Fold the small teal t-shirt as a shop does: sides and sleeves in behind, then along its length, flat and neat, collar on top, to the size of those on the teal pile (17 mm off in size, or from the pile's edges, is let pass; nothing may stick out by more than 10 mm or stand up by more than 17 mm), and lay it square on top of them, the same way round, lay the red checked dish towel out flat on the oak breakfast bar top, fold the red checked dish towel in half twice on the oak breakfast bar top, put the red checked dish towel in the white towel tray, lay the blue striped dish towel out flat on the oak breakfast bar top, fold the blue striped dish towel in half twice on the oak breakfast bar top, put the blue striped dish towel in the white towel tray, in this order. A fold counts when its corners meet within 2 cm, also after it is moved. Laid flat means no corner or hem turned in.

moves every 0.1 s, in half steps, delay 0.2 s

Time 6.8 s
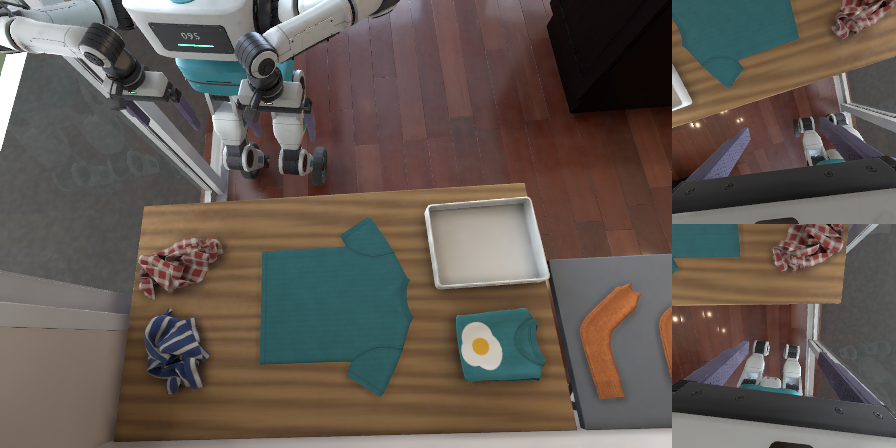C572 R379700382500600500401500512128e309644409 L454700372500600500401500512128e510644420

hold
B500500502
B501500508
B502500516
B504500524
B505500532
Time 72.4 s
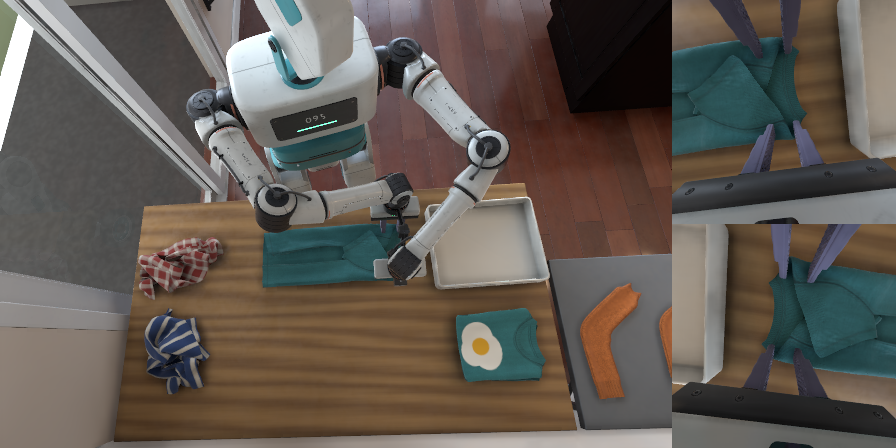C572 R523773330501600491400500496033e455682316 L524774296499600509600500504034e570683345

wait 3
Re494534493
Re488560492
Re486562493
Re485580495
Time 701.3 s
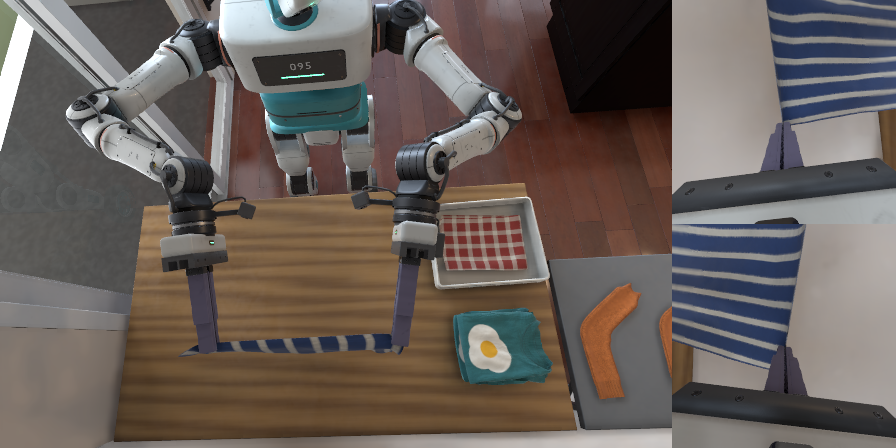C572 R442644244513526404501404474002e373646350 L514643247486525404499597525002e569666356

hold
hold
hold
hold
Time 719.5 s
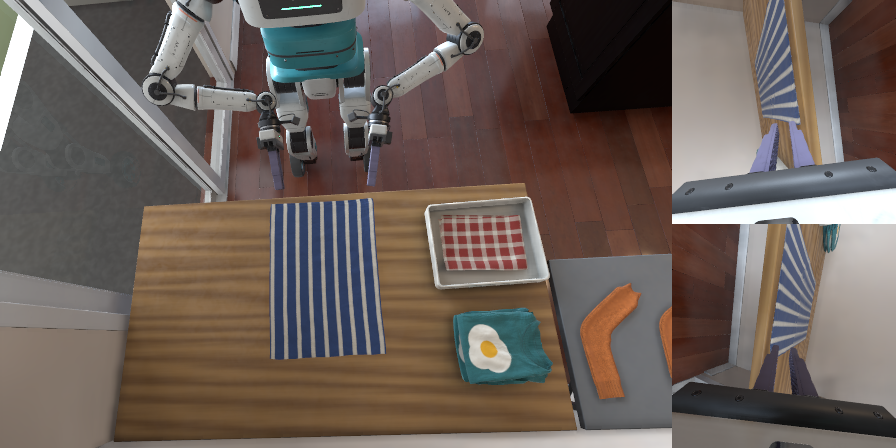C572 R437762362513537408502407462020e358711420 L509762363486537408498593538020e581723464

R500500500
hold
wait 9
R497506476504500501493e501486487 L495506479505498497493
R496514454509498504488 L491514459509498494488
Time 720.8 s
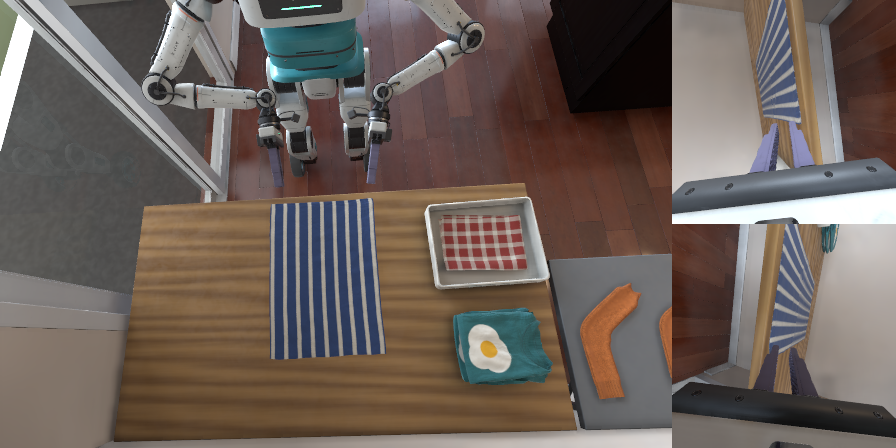C572 R437762363513537408502407463020e358711421 L509762364486537408498593538020e581723464

R496518446512496506500 L489516451511498493500
R493516448513496505480 L490516453513498493493
R493514450513496503500 L488516454513496493500
R495516452511496504500 L488518456513496493500e472504449
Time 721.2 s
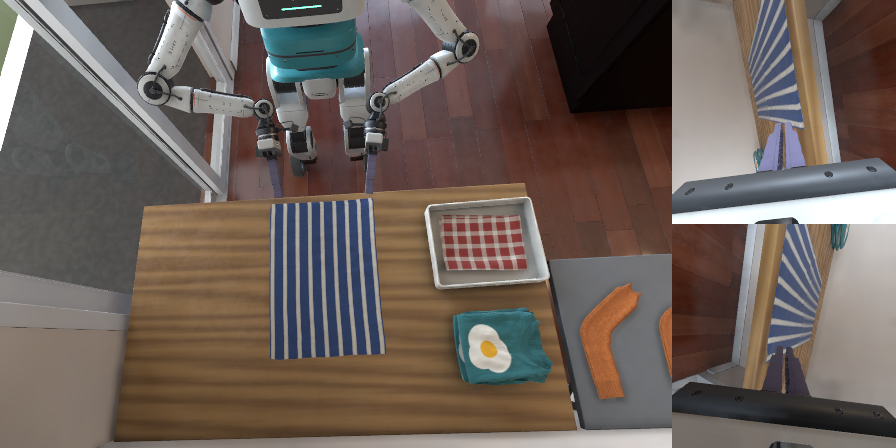C572 R436765353513544411506410457000e358707418 L506764355490543411501590544000e577725458

R497520468 L493520471
R499524486502498502500 L499522486
R501526496 L501526496
R501522496 L499524496
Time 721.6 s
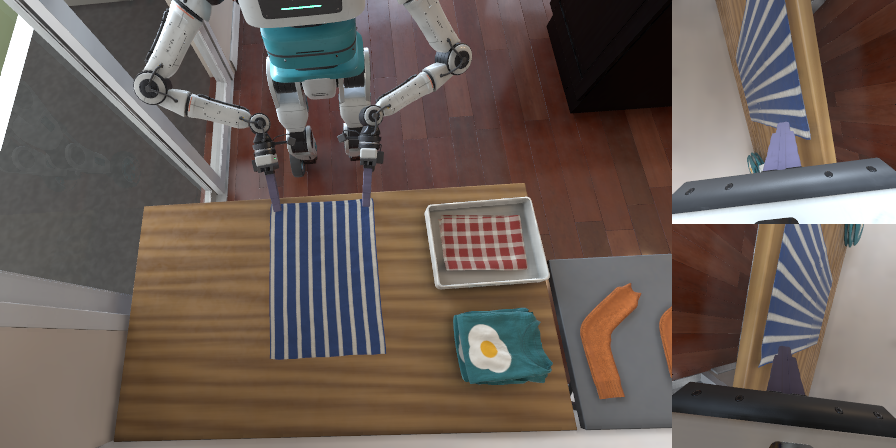C572 R435770345514550414509413451000e359704415 L505769347493550414504587550000e571727448

R500514498 L499514496
L500504500
R498504511e500498498 L500502510
R498504521e498498500 L500502518
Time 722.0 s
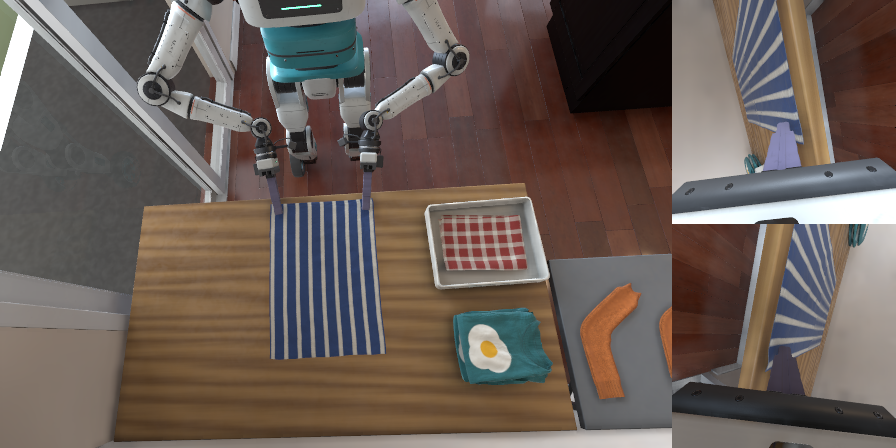C572 R435772344514550414509413451000e359705415 L504772346493550413504587550000e569728448

R500504527 L499502525
R500504527 L499502525
R497504525 L499502523
R497504525 L499502523
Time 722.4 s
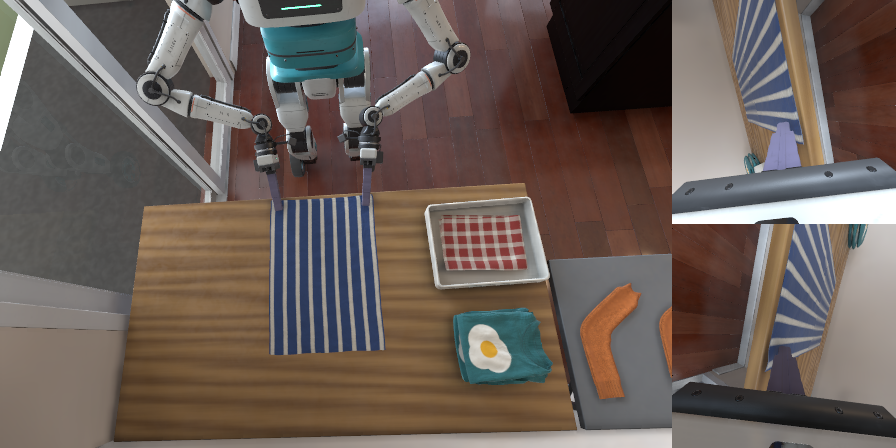C572 R435772348514549414509413451000e359705416 L504772351493550413504587549000e570728450

R498504527 L499502525
R497504525 L499502523
R498504517 L499502515
R500502508 L499500504
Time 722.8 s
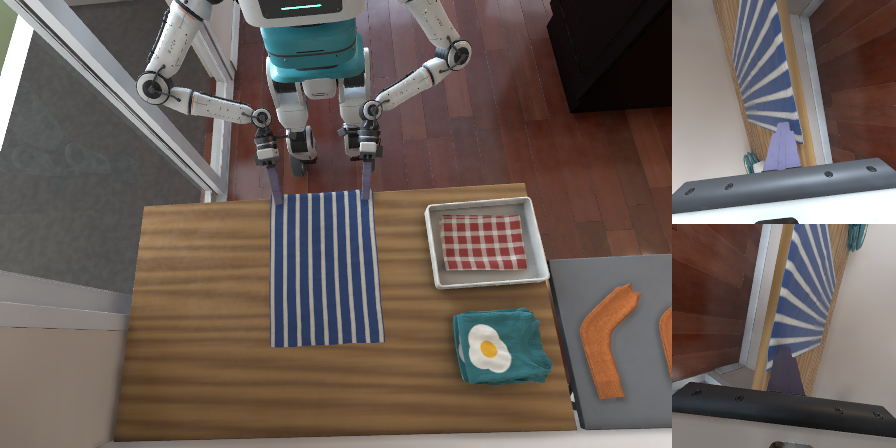C572 R435772353514549414509413451000e358706417 L504772356493550413504587549000e572728454

R499494504 L500490502
R499482504 L498480502
R499474504 L500474502
R499476506498500498510 L501476506498500500510
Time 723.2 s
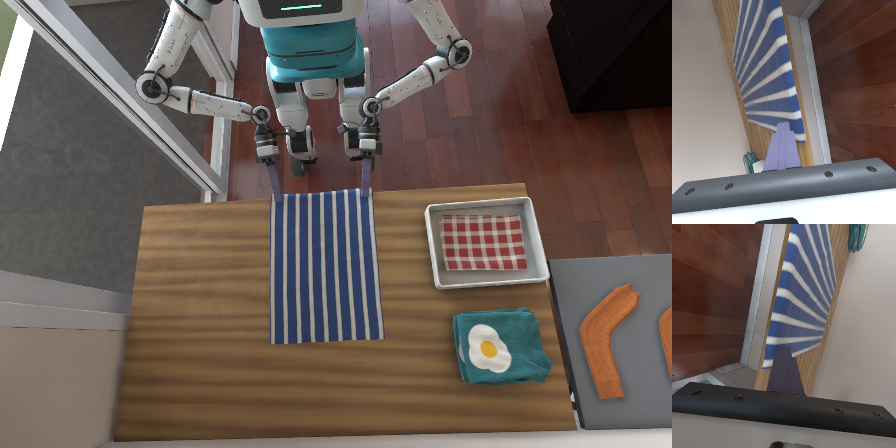C572 R434770355514550414509413451000e357706418 L504770357493550414504587550000e573728455

R496488519487500497509 L504488520488500501509
R490500537477502497517e499528523 L506500538476500501517
R490504545470500496500e502536526 L504504546470500503500
R492504545468500495525e504538528 L506504546470500503515
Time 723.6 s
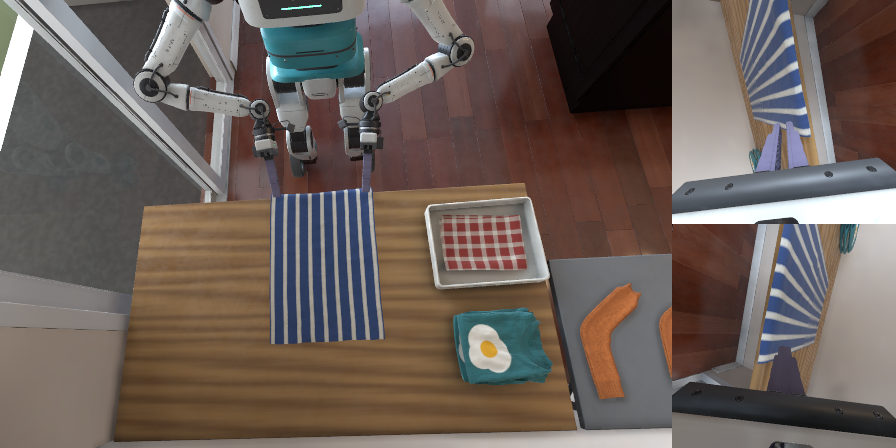C572 R433768360514542410507409459000e355708421 L505767362493542409503591542010e574728460

R490506545470500494500 L506506546469500501500e498506548
R491508541470500494521 L505508542469500501525e492508537
R493516522470500494500 L503516524470500503500e482516520
R495528503470500494507 L503526503470500503507
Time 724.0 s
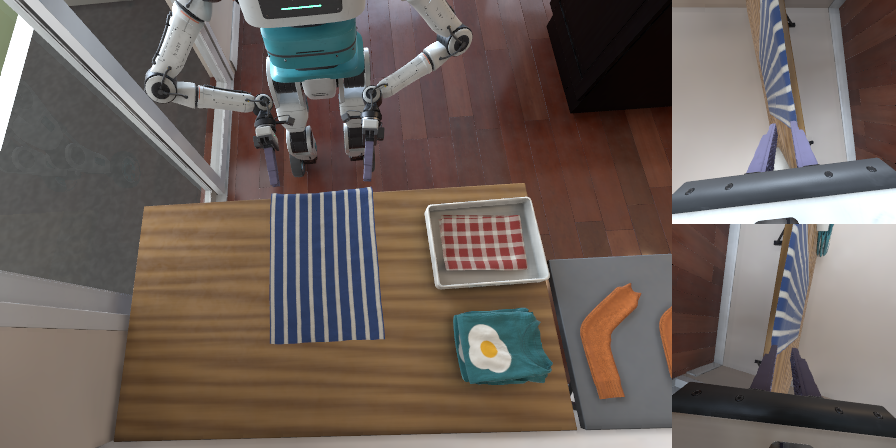C572 R431769369516519403504402481033e357716427 L506769372492520402502598520033e574730471

R497534495472500494500 L503532495470500503500
R497532497474500495500 L503530495472500502500
R498518498485500497500 L502516498482500502500
hold
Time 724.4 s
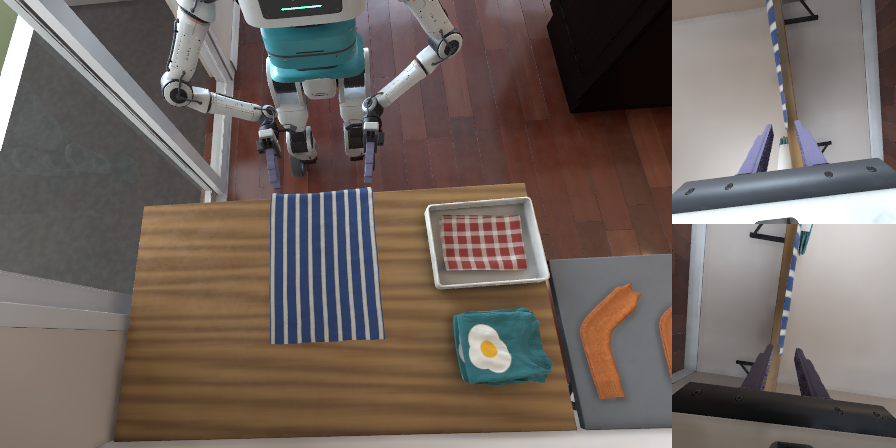C572 R430776370516497401499400503040e365726430 L507775372492497400500600497040e566735471

hold
R500500500500500502500 L500500500
R499500496 L499500496
R502500481 L502500481
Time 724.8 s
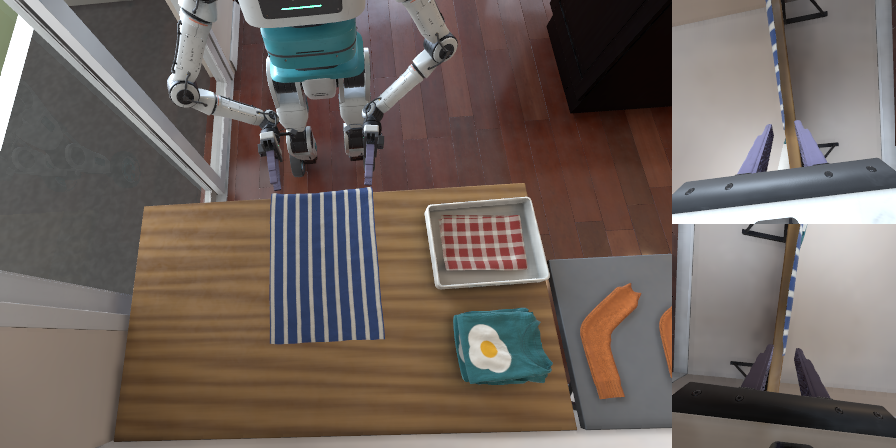C572 R430776370516495401499400505040e366726431 L507776372492494400499600494040e565736470

R502498465 L505498466500500500497
R503498460 L504496462
R502496465500500500488 L501496467
R502490481 L500492482502500500491
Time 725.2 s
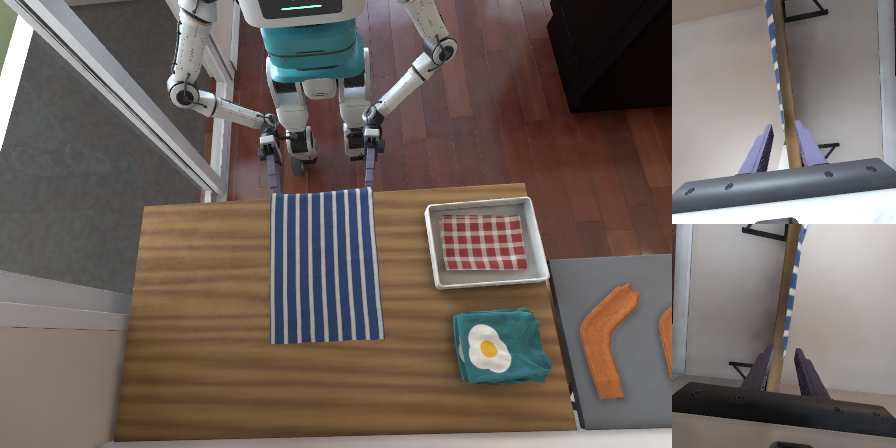C572 R430776364516495402500400506040e367726429 L508776367492494400499600494038e565736468

R500486498500500500480 L500488498502500500483
R499488504 L501486504
R500490502500500500495 L500490500500500500495
R501496496 L501496496
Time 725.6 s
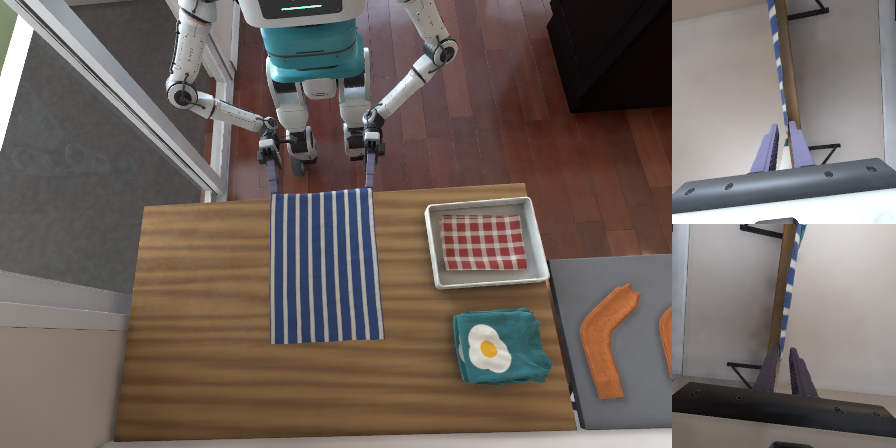C572 R431774361516494402500400506020e366725428 L508773364492495400499600495020e565736466

R501500494e504496491 L501500494
R501500496
hold
hold
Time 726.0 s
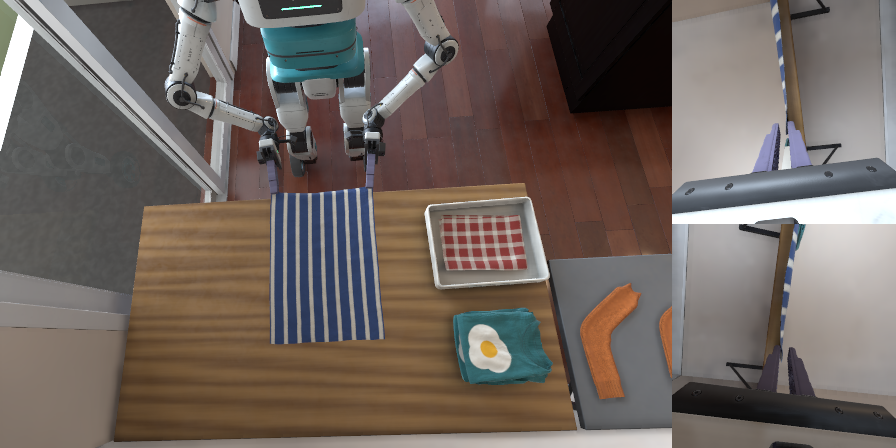C572 R431773360517494402500400506015e366724427 L508773363492495400499600495015e565736466

R500506500500500500496 L500506500500500500496
R500512500 L500512500
R500508500500500500496 L500508498500500500496
hold
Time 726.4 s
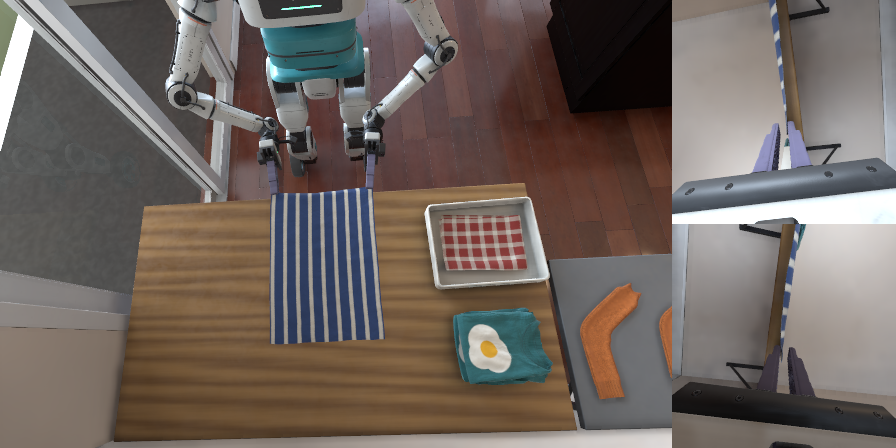C572 R431774360517494402500400506015e367724427 L508774363492495400499600495015e565736466

L500500500500500500497
R500500498500500500497
L500500500500500500497
R500500500500500500497 L500500500
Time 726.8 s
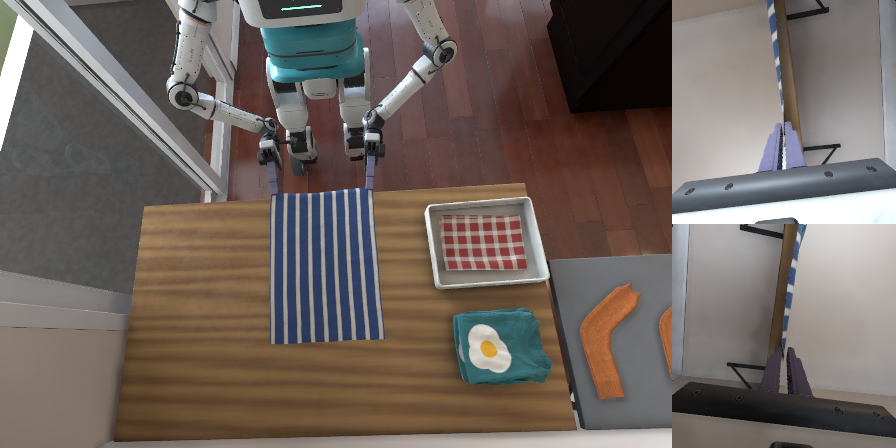C572 R431774360517494402500400506005e367724427 L508774363492495400499600495006e565736466

hold
hold
hold
R500488500504500499500 L500486500502500500500
R500474502506500501505 L498472500506500499500
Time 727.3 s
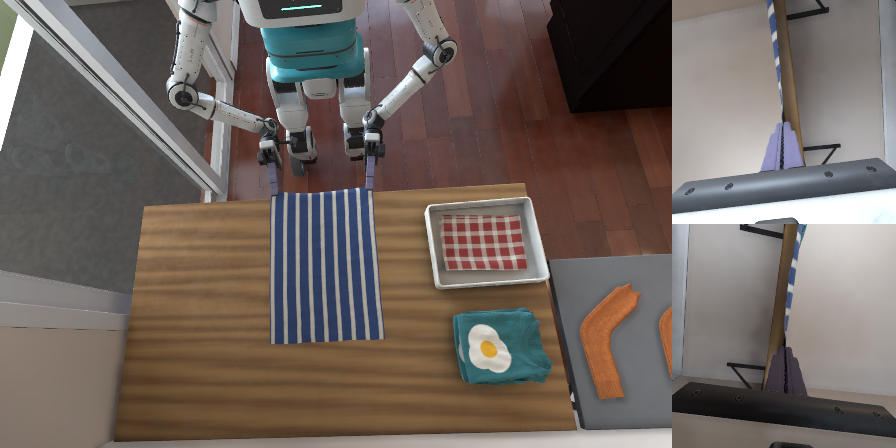C572 R431774360517494402500400506002e367724427 L508774363492495400499600495002e565736466

R502466502507500503500 L498468500506500499500
R500464500506500501500 L500466500506500501500
R501452496508500500500 L501454496510500500500
R502440491513500501500e467458489 L502440491514500499500
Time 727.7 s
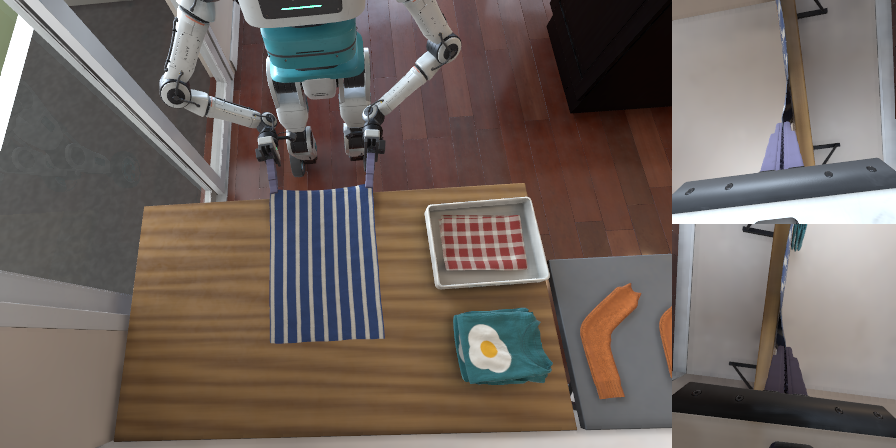C572 R431768360516500401500400500002e362720426 L507767363492500400500600500002e568734468

R501434487515500501500e466452487 L499432488515500501500
R499434488515500501500e467452489 L499432488515500501500
R500432490515500501500 L501432487515500501500e526476480
R502430489512500499500 L501432487513500501500e524476472
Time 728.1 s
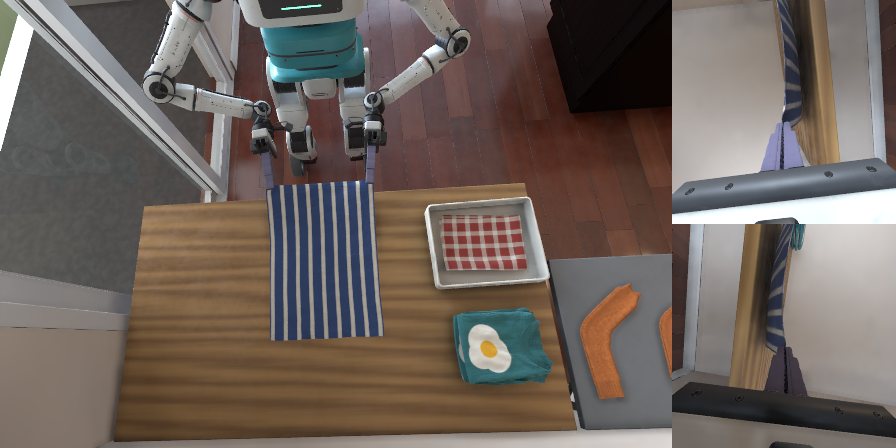C572 R431754358516511402501401489002e354710424 L507753361492511401500599511002e574729467

R503426485510500500500 L501426487511500502500
R500420484510500500500 L501420485511500502500
R500416484508500500500 L500418484510500500500
R500416484508500500500e489450486 L500418482508500500500
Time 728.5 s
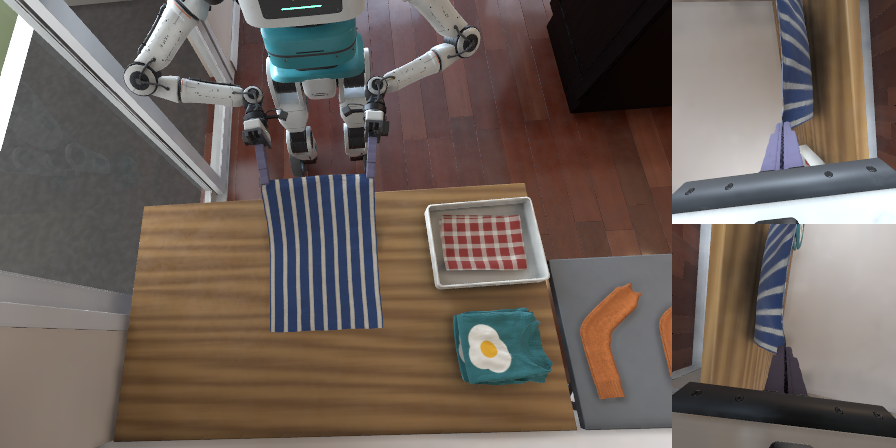C572 R431739356516519403501402481002e350703423 L508739358492519402499598519002e578725462

R500418484508500500500 L500418482508500500500
R500418484508500500500 L500418484508500500500
R502416483508500500500 L500416484509500502500
R502416483509500502500 L500418484511500502500e493466434
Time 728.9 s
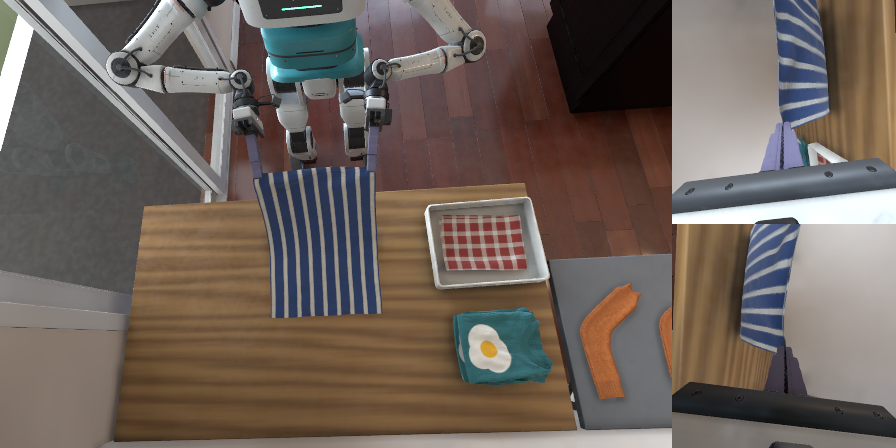C572 R432721352517526405501403474002e347692420 L508720354492526404499597526002e580721452

R500420482508500500500 L502420481508500500500
R500422480506502499500 L502422479504500501500
R502424479504502501500e505450485 L500422482504500501500
R502424479504500501500 L500422482504500499500
